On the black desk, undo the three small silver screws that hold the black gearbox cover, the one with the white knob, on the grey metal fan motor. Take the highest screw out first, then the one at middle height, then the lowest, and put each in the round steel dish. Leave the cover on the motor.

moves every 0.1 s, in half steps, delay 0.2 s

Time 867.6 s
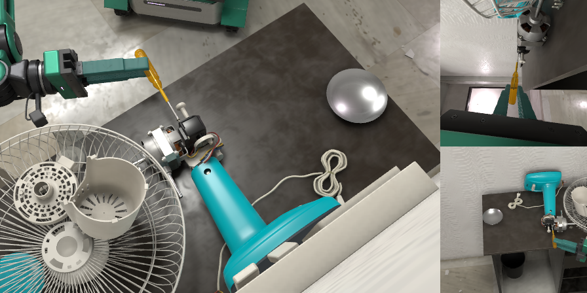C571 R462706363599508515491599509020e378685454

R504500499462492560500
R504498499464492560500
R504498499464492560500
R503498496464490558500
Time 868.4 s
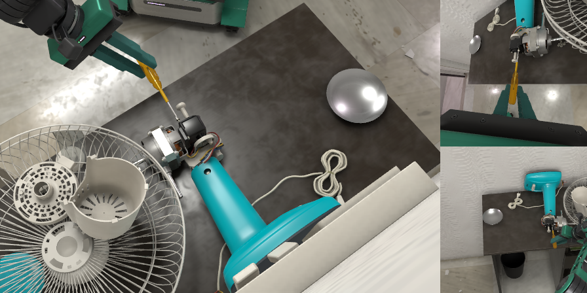C571 R461707363553584499422549460020e409612461

R501496496462490562500e634456536
R501496496462488562500e633476530
R503496496462488562500e630494523
R503494496461488565500e627510515
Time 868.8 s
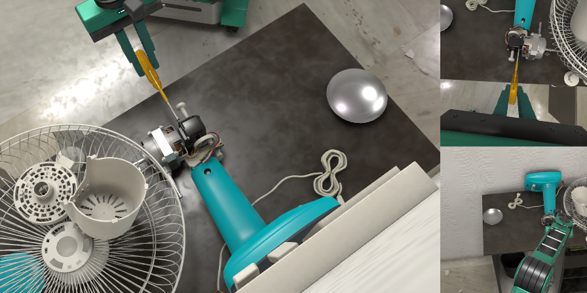C571 R461707362508596474415492448020e447589477

R502494498461488565500e626528505
R502494498461488565500e624546492
R502494498461488565500
R504496499461490565500
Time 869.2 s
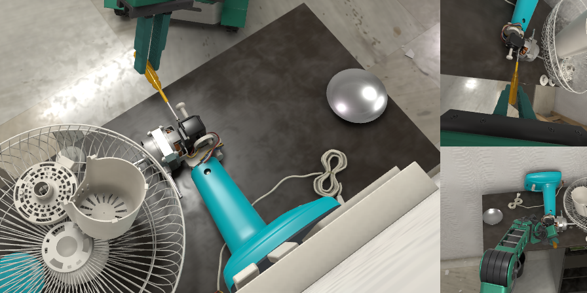C571 R460707362474583451430448451020e466589483

R504494499461490565500
R502494498461488565500
R504494499464488562500
R504494499471492549500
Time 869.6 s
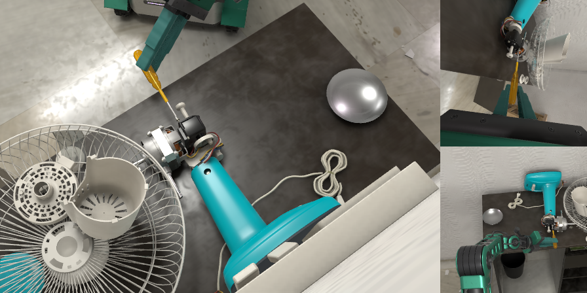C571 R460706362447547430466412467020e491601482

R506496499481494534500
R504496499492494517500
R504498499
hold
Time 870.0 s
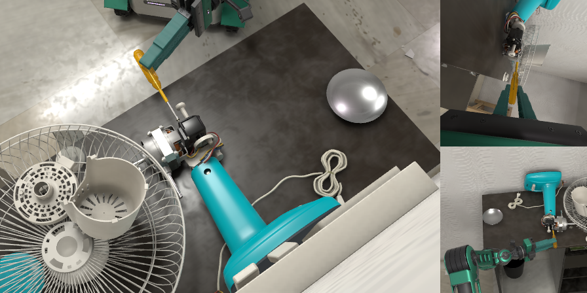C571 R460705362440509420503401487020e512626478

hold
R502498502
R499500508500498498500
R491500523503498494500
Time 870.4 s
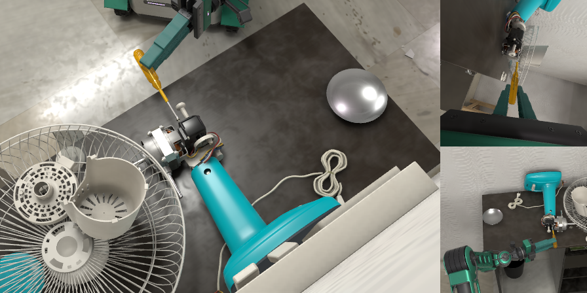C571 R460705362440508420504401487020e512626478

R483502534508496489500
R480498542517496478500
R485500540527496467500
R498496532532494460500
